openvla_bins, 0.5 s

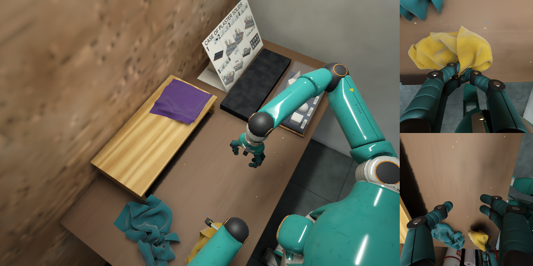R 164 88 985, -5 48 88, 84 49 -22, 50, tips 0 -34 146, 12 33 147, -12 33 147. L 80 367 921, -6 46 89, 61 -69 39, 0, tips 0 4 145, 12 -8 148, -12 1 144. Base. Camera 1121, -4 -51 -86

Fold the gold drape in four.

128 128 128 128 128 128 103 128 128 128 128 128 128 128 128 128 116 114 116 136 118 134 0 128 129 129 128 128 128 128 128 128 128 128 128
